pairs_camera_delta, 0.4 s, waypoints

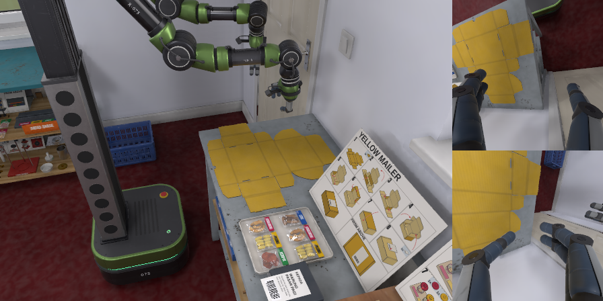R 199 -183 1357, -12 26 96, -37 -91 20, 40, tips 0 -29 145, 12 28 147, -12 28 147. L 121 -351 1562, -3 91 41, 7 -41 91, 126, tips 0 75 145, 12 -74 146, -12 -74 146. Base. Camera 977, -3 -77 -63

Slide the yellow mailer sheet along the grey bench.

R: position x=-9 y=+105 z=-136 rotation rx=-16.6 ry=-17.5 rz=-24.5 grip=+1 thumb thumb_x=+0 thumb_y=+0 thumb_z=+0 index index_x=+0 index_y=+0 index_z=+0 middle middle_x=+0 middle_y=+0 middle_z=+0 | L: position x=-33 y=+92 z=-140 rotation rx=-0.4 ry=+22.5 rz=+16.4 thumb thumb_x=+0 thumb_y=+0 thumb_z=+0 index index_x=+0 index_y=+0 index_z=+0 middle middle_x=+0 middle_y=+0 middle_z=+0
